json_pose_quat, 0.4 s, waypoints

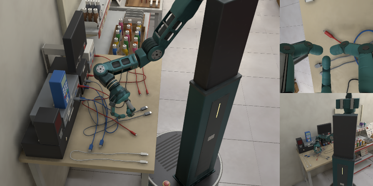R 15 405 96, -44 -11 -89, 87 20 -46, 17, tips 0 -17 136, 15 9 136, -14 8 137. Base. Camera -850 950 1220, 59 -42 -69, -57 -82 1
{"arm": {"position": [0.015, 0.405, 0.096], "rotation": [0.145, -0.606, -0.760, 0.185], "gripper": 0.017, "thumb": [0.000, -0.017, 0.136], "index": [0.015, 0.009, 0.136], "middle": [-0.014, 0.008, 0.137]}, "base": [0.000, 0.000, 0.000]}

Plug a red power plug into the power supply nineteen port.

{"arm": {"position": [0.016, 0.405, 0.048], "rotation": [0.145, -0.606, -0.760, 0.184], "index": [0.014, 0.009, 0.136], "middle": [-0.015, 0.008, 0.136]}}
